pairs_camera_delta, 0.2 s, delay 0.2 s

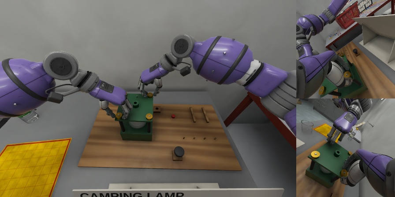R 9 -21 499, 1 68 73, -100 -3 3, 23, tips 14 28 124, 23 65 125, 6 65 125, -10 43 56. L -107 58 424, 2 68 73, -100 1 2, 23, tips 19 -27 124, 24 -66 125, 6 -64 124, -10 -43 56. Base. Head 0 47. Camera 1287, 0 -68 -73

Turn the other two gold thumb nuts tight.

R: position x=-1 y=+1 z=+0 rotation rx=-0.1 ry=-35.6 rz=-37.5 grip=+1 thumb thumb_x=+1 thumb_y=+0 thumb_z=+0 index index_x=+0 index_y=+1 index_z=+0 middle middle_x=+0 middle_y=+1 middle_z=+0 ring ring_x=+0 ring_y=-2 ring_z=+6 | L: position x=-1 y=+1 z=+1 rotation rx=+0.7 ry=-14.3 rz=-17.6 grip=+2 thumb thumb_x=-2 thumb_y=+1 thumb_z=+0 index index_x=+0 index_y=-1 index_z=+0 middle middle_x=+1 middle_y=-3 middle_z=+1 ring ring_x=+0 ring_y=+1 ring_z=+5 | base forward=+0 left=+0 turn_left=+0.0
